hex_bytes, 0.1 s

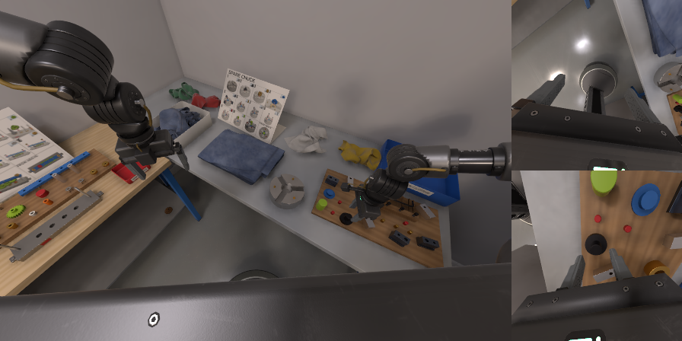R 379 626 264, 1 100 0, 20 -1 98, 46. L -261 390 292, 0 100 0, 96 0 27, 110. Base. Camera 711, 0 80 60, 100 0 0

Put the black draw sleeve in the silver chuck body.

80A7F283680080080095B800800800800800800000800800800
